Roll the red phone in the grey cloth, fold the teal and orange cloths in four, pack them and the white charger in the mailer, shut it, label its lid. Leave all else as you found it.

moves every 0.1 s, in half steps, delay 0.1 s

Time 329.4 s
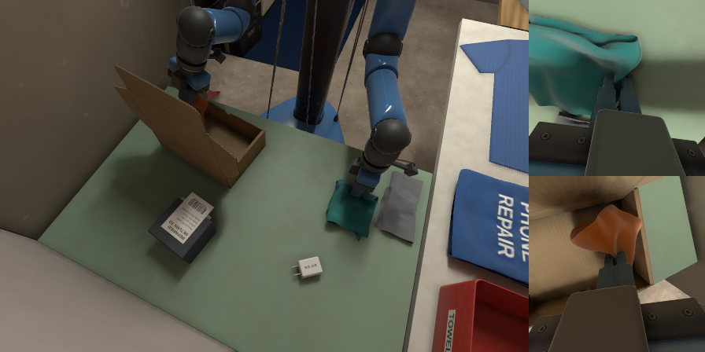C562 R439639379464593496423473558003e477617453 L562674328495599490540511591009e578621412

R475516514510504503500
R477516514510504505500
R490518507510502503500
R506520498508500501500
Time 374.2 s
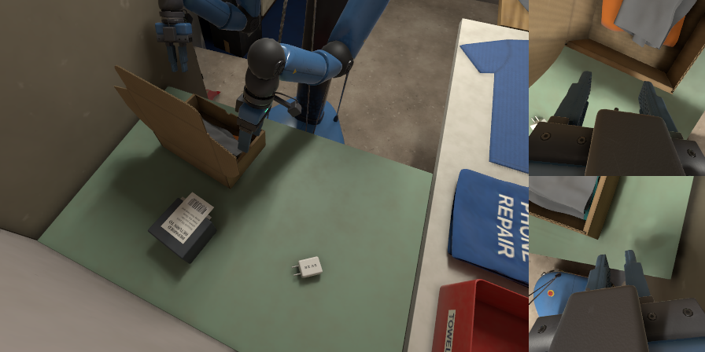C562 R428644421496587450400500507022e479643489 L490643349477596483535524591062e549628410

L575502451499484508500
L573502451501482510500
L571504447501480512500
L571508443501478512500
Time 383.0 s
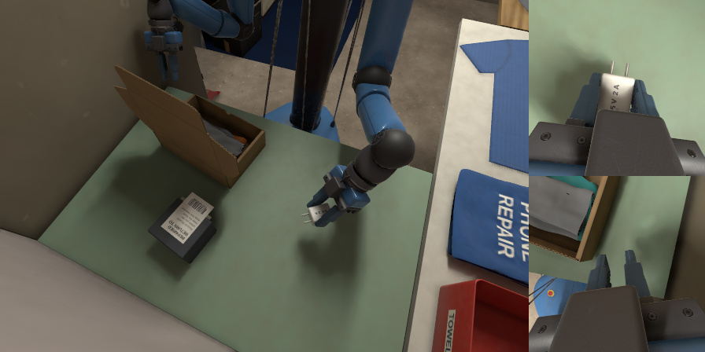C562 R422644411496587450400500507022e473643479 L526649307448581473473515595040e570633395

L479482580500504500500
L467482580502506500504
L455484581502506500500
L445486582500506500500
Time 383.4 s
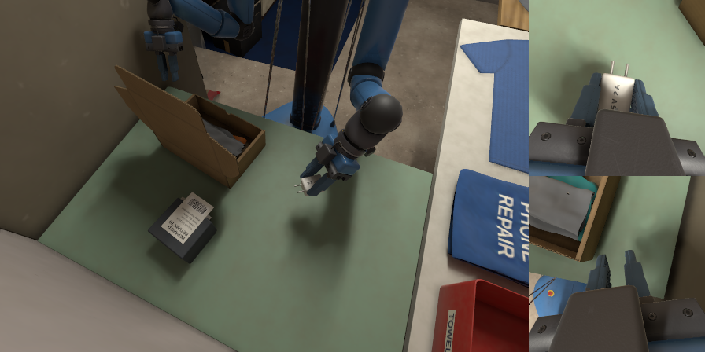C562 R422644411496587450400500507022e473643479 L520646324447581474476515596039e569638406

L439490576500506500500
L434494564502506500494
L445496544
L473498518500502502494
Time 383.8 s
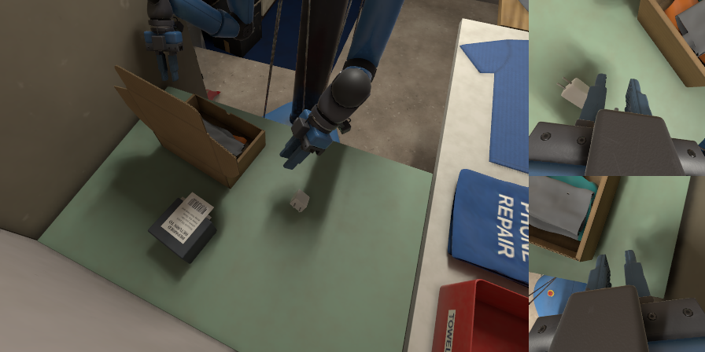C562 R422644411496587450400500507022e473643479 L507644338447581476479515597028e566639413

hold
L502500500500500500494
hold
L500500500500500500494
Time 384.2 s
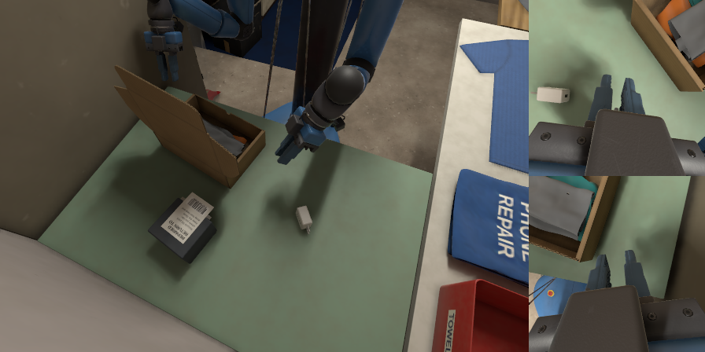C562 R422644411496587450400500507022e473643479 L506644338447581476479515597016e566640413

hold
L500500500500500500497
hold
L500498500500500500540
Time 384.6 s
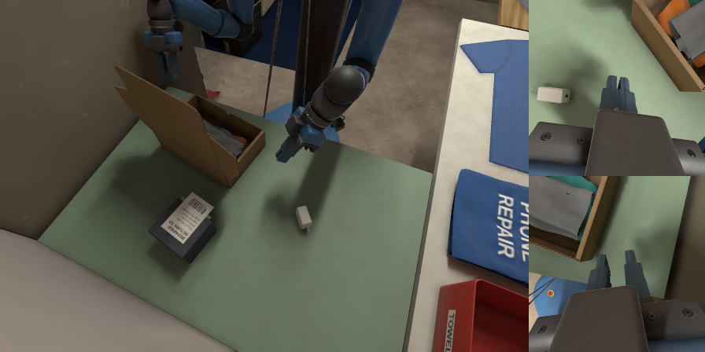C562 R422644411496587450400500507022e473643479 L506644338447581476479515597003e566640413

L504498498502492500540
L508500494504484500540
L511502489506476498540
L515502485506468498529
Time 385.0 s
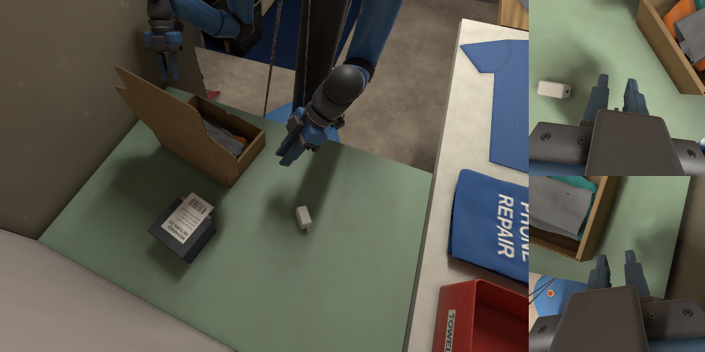C562 R422644411496587450400500507022e473643479 L507644337449582473471513595030e566640413

L515500483508466499500
L515502483508466499500
L515504483508464497500
L515504483508464497500
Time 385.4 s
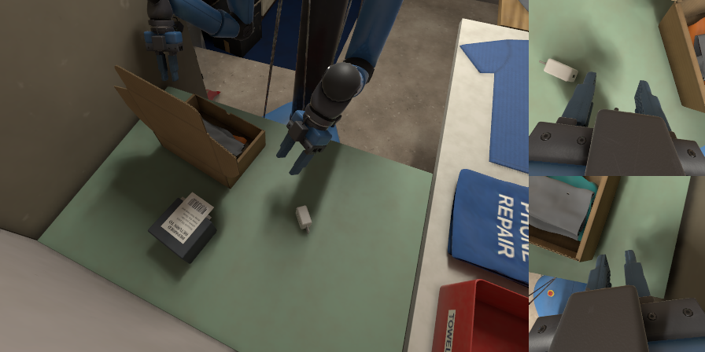C562 R422644411496587450400500507022e473643479 L511645333458584466448508585052e566639413

L513504481508466497500
L513504481508466497500
L513506481508464497500
L513506481508464497500
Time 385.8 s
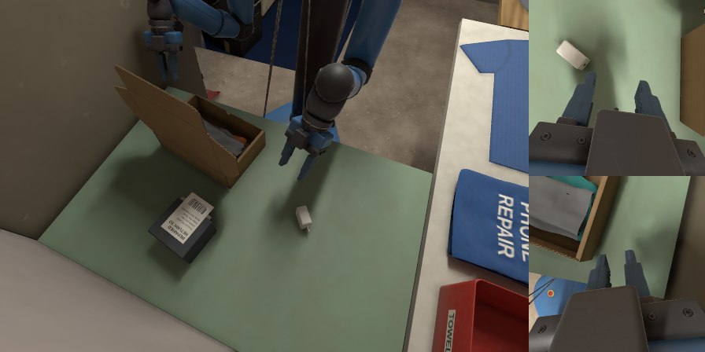C562 R422644411496587450400500507022e473643479 L514646329471587461424504565052e563638410

L513504481508466497500
L513506481508466499500
L511508481508466499500
L511510481510466499500
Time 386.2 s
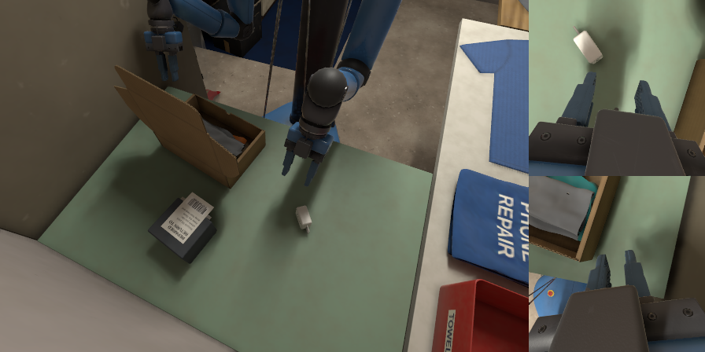C562 R422644411496587450400500507022e473643479 L517648324482590461410501543052e561637407

L509512479510466499500
L509514477510466499500
L507516478510466499500
L507516478510466499500
